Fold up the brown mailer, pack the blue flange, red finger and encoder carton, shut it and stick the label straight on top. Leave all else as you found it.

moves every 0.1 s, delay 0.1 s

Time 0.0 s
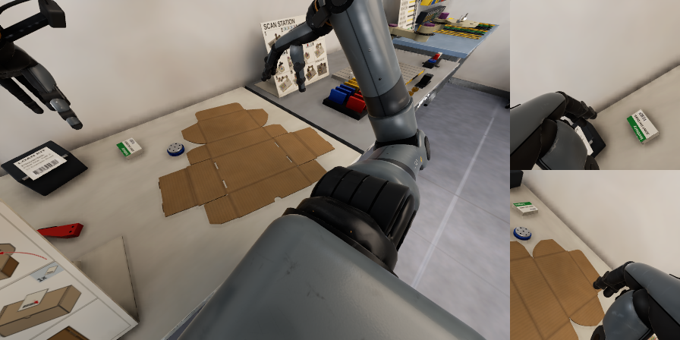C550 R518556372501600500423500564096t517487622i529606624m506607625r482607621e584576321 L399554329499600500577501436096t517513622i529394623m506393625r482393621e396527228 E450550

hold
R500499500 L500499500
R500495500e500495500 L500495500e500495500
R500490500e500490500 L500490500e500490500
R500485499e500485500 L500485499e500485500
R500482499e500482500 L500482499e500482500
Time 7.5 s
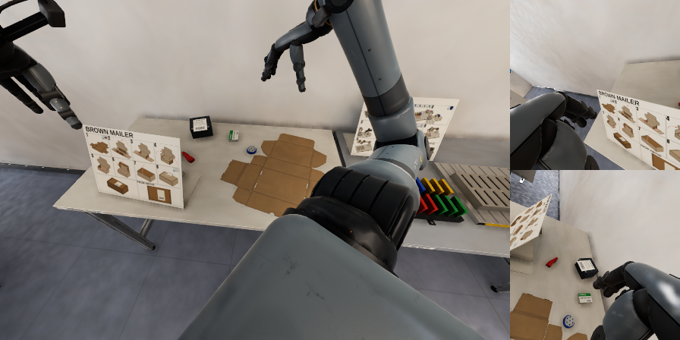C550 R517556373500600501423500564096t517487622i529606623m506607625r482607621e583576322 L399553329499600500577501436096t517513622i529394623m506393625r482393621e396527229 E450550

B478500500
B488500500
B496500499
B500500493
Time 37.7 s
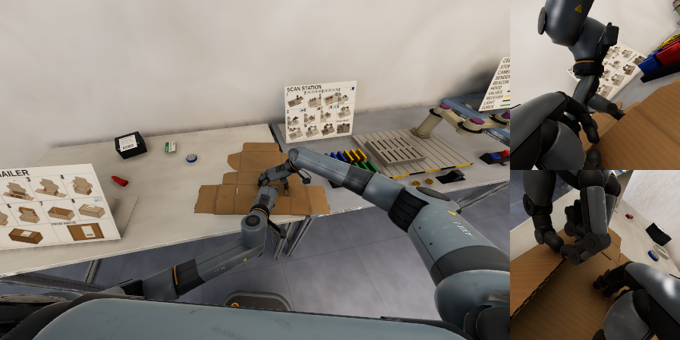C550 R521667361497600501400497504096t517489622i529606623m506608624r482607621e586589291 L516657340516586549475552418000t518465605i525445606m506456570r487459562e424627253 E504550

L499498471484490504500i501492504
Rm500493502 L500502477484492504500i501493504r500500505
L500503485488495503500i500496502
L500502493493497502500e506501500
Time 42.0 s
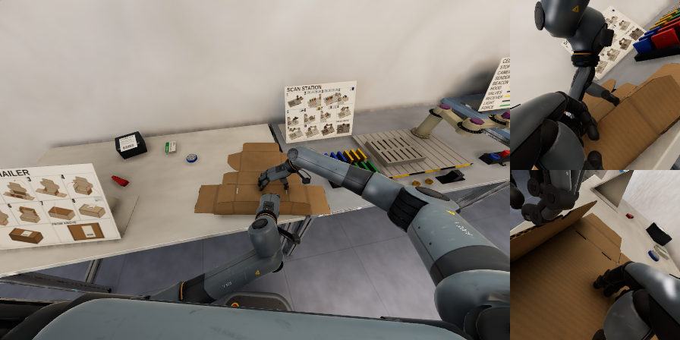C550 R521667361498600501400498504096t517490622i529606623m506607624r482607621e586589292 L515655327506595530485531406004t517468607i525439609m506456575r487460567e431629245 E504550

hold
Rm500493502
Li500502500
hold
hold
Rm500493503
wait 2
Rt501501500
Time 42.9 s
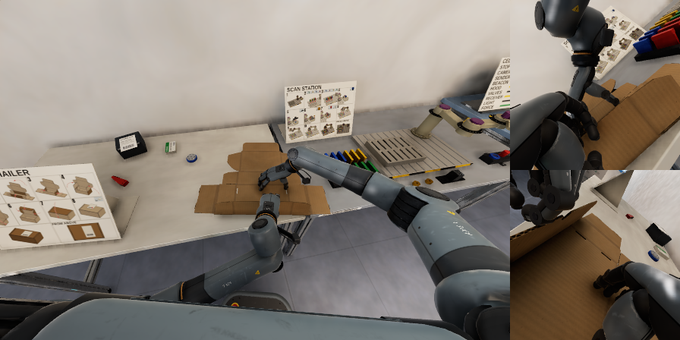C550 R521667361497600501400497504096t517491622i529606623m506607625r482607621e586589292 L515655327506595530485531406004t517468607i525439609m506456575r487460567e431629245 E504550

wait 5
Rm500493502
hold
hold
hold
hold
Li500502499
Rm500493501
hold
hold
hold
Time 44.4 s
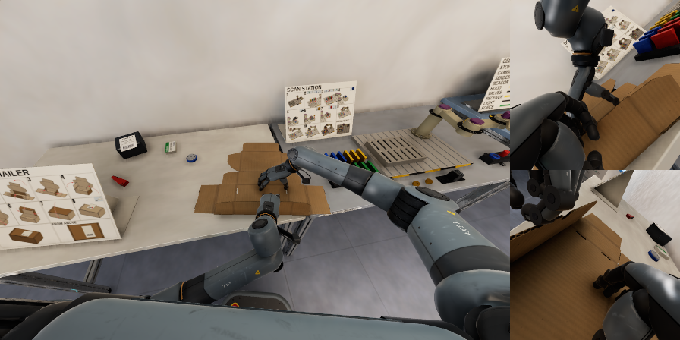C550 R521667361498600501400498504096t517490622i529606623m506607624r482607621e586589292 L515655327506595530485531406004t517468607i525439609m506456575r487460567e431629245 E504550

Rm500493502 Li500502500
hold
hold
hold
hold
hold
Rm500493503
hold
hold
hold
hold
hold
Li500503500
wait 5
Rm500494501
hold
L499502502t500506500i500496500
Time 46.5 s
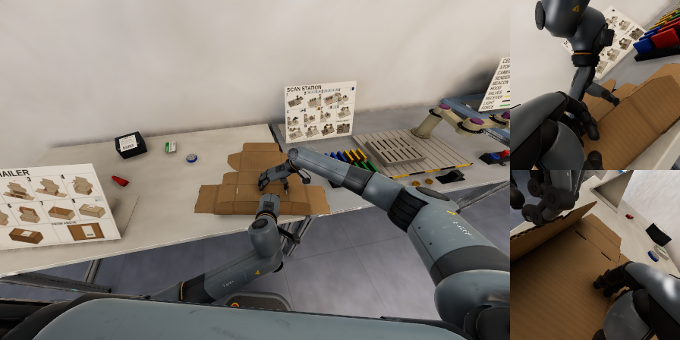C550 R521667361497600501400497504096t517490622i529606623m506607625r482607621e586589292 L515655327506595530485531406004t517468607i525439609m506456575r487460567e431629245 E504550

L499495502t500511501i501489500
Rm500494502 L497489507498498505500t500512501i501485500
L494489513495494511500t500508500i501486499e514499524
L492500512494493513500i500494500e512497529
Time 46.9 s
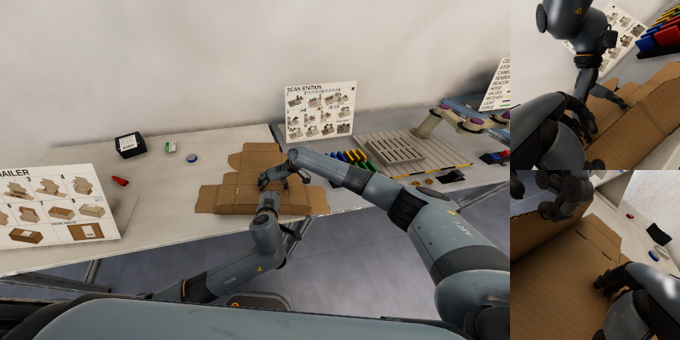C550 R521667361498600501400498504096t518490622i529606623m506607624r482607621e587589292 L514652328500596528486528405021t517479608i526427609m506456575r487460567e433629246 E504550

L494514506495495510500i500501500e505497520
L497520497498497505500e499498508
L498517487500498502500e495500496
L499511480501499500500
